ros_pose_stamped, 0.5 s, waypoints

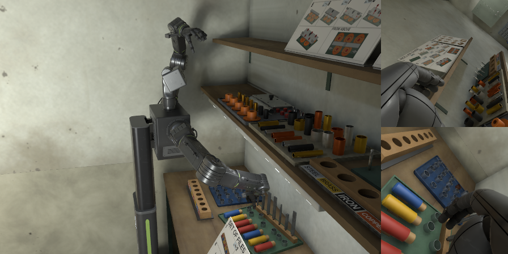R 375 -327 970, 15 7 -99, 3 100 8, 45, tips 13 10 105, 20 68 106, 5 69 105, -8 33 55, -18 33 50. L 180 -84 1701, 30 -53 -80, -18 79 -59, 81, tips 13 10 103, 18 -89 104, 3 -90 105, -11 -90 102, -24 -88 86. Base. Camera -227 -1563 1816, 23 92 -32, 97 -25 -2
right_pose: {position: {x: 0.3755, y: -0.3268, z: 0.9695}, orientation: {x: 0.018, y: 0.997, z: 0.037, w: 0.073}}
right_gripper: {position: 0.0454}
right_thumb: {thumb_x: 0.0129, thumb_y: 0.0105, thumb_z: 0.1046}
right_index: {index_x: 0.0197, index_y: 0.0684, index_z: 0.1055}
right_middle: {middle_x: 0.0052, middle_y: 0.0685, middle_z: 0.1053}
right_ring: {ring_x: -0.0084, ring_y: 0.0333, ring_z: 0.0550}
right_little: {little_x: -0.0180, little_y: 0.0329, little_z: 0.0502}
left_pose: {position: {x: 0.1802, y: -0.0839, z: 1.7011}, orientation: {x: -0.135, y: 0.938, z: -0.298, w: 0.115}}
left_gripper: {position: 0.0806}
left_thumb: {thumb_x: 0.0126, thumb_y: 0.0103, thumb_z: 0.1033}
left_index: {index_x: 0.0177, index_y: -0.0890, index_z: 0.1043}
left_middle: {middle_x: 0.0033, middle_y: -0.0895, middle_z: 0.1053}
left_ring: {ring_x: -0.0105, ring_y: -0.0901, ring_z: 0.1021}
left_little: {little_x: -0.0237, little_y: -0.0879, little_z: 0.0857}
base: {forward: 0.0000, left: 0.0000, turn_left: 0.000}

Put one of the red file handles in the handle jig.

right_pose: {position: {x: 0.3761, y: -0.2706, z: 0.8658}, orientation: {x: -0.076, y: 0.995, z: 0.048, w: -0.052}}
right_gripper: {position: 0.0453}
right_thumb: {thumb_x: 0.0129, thumb_y: 0.0108, thumb_z: 0.1046}
right_index: {index_x: 0.0198, index_y: 0.0681, index_z: 0.1056}
right_middle: {middle_x: 0.0052, middle_y: 0.0687, middle_z: 0.1053}
right_ring: {ring_x: -0.0085, ring_y: 0.0334, ring_z: 0.0549}
right_little: {little_x: -0.0176, little_y: 0.0331, little_z: 0.0503}
left_pose: {position: {x: 0.1810, y: -0.0840, z: 1.7011}, orientation: {x: -0.135, y: 0.938, z: -0.297, w: 0.115}}
base: {forward: 0.0001, left: 0.0000, turn_left: 0.000}
